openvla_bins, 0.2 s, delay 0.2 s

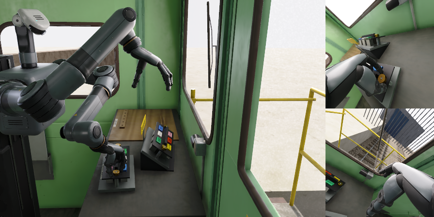R -39 -82 969, -1 95 31, 100 3 -5, 96, tips 17 -13 122, 29 106 123, 6 107 125, -18 107 121. L -179 235 1056, -1 95 32, -52 27 -81, 17, tips 17 -23 124, 26 -69 125, 6 -43 73, -13 -40 65. Base. Camera 639, 1 -95 -31

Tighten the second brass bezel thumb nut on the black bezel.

128 128 128 128 128 128 255 128 128 128 128 128 128 128 128 128 128 128 128 128 128 128 128 137 131 26 128 125 128 128 130 128 128 128 129 128 128 129 128 128 128
